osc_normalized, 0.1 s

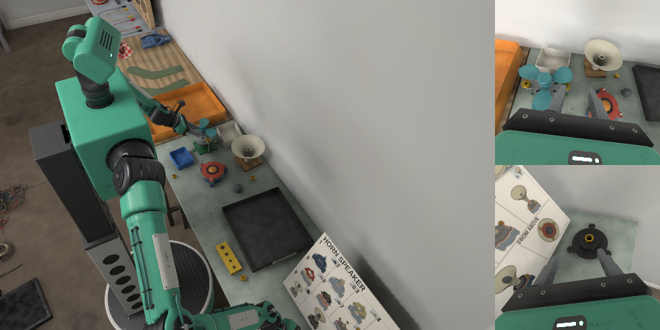R 343 -751 882, 37 -67 -65, -88 -48 -1, 77. L 423 286 996, 74 -13 -66, -13 -99 6, 44. Base. Camera 32 -954 2183, 31 59 -75, 88 -47 0

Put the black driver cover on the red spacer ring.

[-0.009, -0.093, -0.017, -0.006, 0.002, -0.017, -0.41, 0.000, 0.000, 0.000, 0.000, 0.000, 0.000, 0.20, 0.000, 0.000, 0.000]
